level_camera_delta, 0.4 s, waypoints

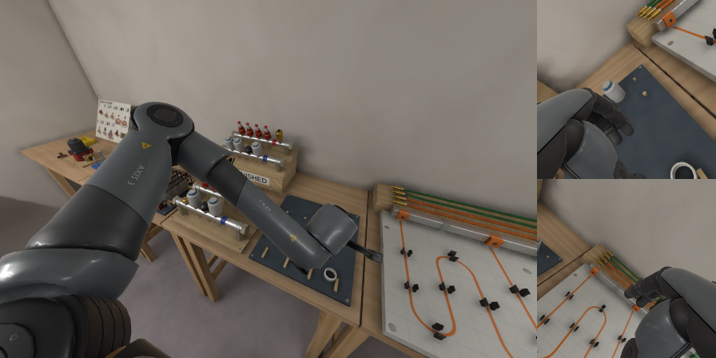R 469 170 101, 0 100 -1, 38 1 93, 96, tips 17 -13 122, 29 106 123, 6 107 125, -18 107 121. L 178 464 309, -1 100 0, -44 0 -90, 46, tips 17 -16 124, 26 -78 125, 6 -78 125, -13 -40 66. Base. Head 22 36. Camera 574, 0 58 81, 100 0 0

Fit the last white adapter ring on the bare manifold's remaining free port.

R500500500 L515520473500500500499t500500500i500500500m500499500r500500500 B500500500
